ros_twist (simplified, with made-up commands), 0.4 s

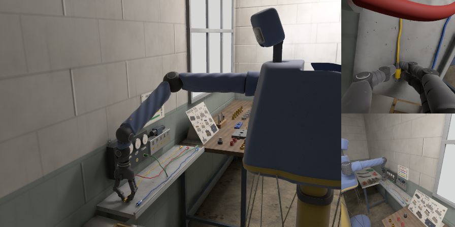R 775 203 21, 0 0 -100, -98 -20 0, 8, tips 0 -17 175, 15 11 177, -15 16 177. Base. Camera -98 1441 841, 42 -88 -24, -91 -42 -4

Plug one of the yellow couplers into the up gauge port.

twist: {linear: {x: -0.009, y: 0.000, z: 0.022}, angular: {x: 0.00, y: 0.00, z: 0.00}}
gripper: {position: 0.000}
thumb: {thumb_x: 0.000, thumb_y: 0.007, thumb_z: -0.007}
index: {index_x: 0.000, index_y: -0.008, index_z: -0.004}
middle: {middle_x: 0.000, middle_y: -0.008, middle_z: -0.004}
cmd_vel: {linear: {x: 0.000, y: 0.000}, angular: {z: 0.000}}
